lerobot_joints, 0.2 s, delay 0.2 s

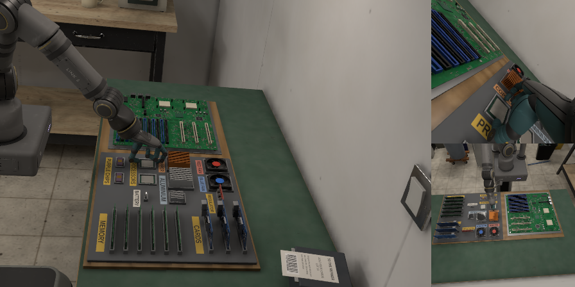R joints 69 24 50 125 -9 5 -20, 471 -114 20, 2 1 -100, 100 1 2, 28, tips 13 12 91, 13 66 92, 5 38 52. Torso joints 544. Base. Camera 411 -1322 798, 17 85 -49, 98 -12 13
{"j1.pos": 69.4, "j2.pos": 24.4, "j3.pos": 49.9, "j4.pos": 124.6, "j5.pos": -8.9, "j6.pos": 4.7, "j7.pos": -19.9, "grip.pos": 34, "thumb_x.pos": 12.8, "thumb_y.pos": 11.9, "thumb_z.pos": 90.8, "index_x.pos": 13.3, "index_y.pos": 65.7, "index_z.pos": 92.0, "middle_x.pos": 5.1, "middle_y.pos": 38.4, "middle_z.pos": 52.4, "t1.pos": 543.8, "forward.pos": 0.0, "left.pos": 0.0, "turn_left.pos": 0.0}

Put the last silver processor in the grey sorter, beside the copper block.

{"j1.pos": 85.1, "j2.pos": 18.5, "j3.pos": 66.7, "j4.pos": 122.9, "j5.pos": -3.6, "j6.pos": 14.2, "j7.pos": -22.4, "grip.pos": 32, "thumb_x.pos": 12.9, "thumb_y.pos": 12.6, "thumb_z.pos": 90.8, "index_x.pos": 13.3, "index_y.pos": 65.6, "index_z.pos": 91.0, "middle_x.pos": 5.1, "middle_y.pos": 36.4, "middle_z.pos": 58.4, "t1.pos": 543.8, "forward.pos": -0.1, "left.pos": 0.2, "turn_left.pos": 0.0}
